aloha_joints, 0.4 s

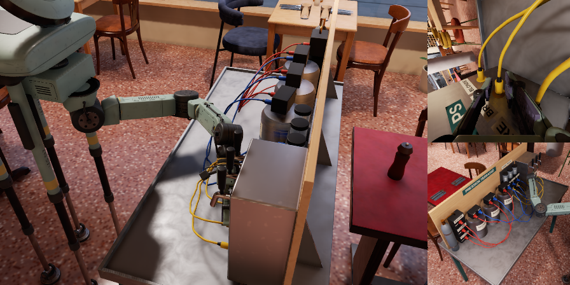R joints -41 83 76 96 -102 -59 -54, 806 -228 103, 21 -73 -65, 3 67 -74, 26. Torso joints 572. Base. Camera 978 -901 922, -24 75 -62, 95 30 0
[-0.718, 1.445, 1.319, 1.679, -1.785, -1.026, -0.949, 0.21, 0.572, 0.000, 0.000, 0.000]

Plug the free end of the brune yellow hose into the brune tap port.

[-0.683, 1.436, 1.300, 1.615, -1.884, -1.122, -0.937, 0.21, 0.572, 0.000, 0.000, 0.000]
